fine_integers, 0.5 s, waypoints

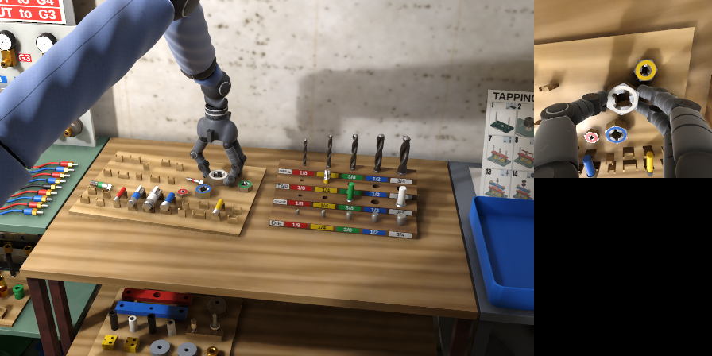R 404 -1022 35, 1 0 -100, -88 -47 -1, 45, tips 0 -35 176, 15 32 178, -15 33 178. Base. Camera -827 -118 967, 64 -56 -53, -66 -76 1
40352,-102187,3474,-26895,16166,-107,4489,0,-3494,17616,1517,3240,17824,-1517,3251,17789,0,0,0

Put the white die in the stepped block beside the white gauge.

39805,-102515,6760,-26897,16165,-112,2990,0,-1386,17043,1517,1614,17413,-1517,1737,17403,-2,1,2
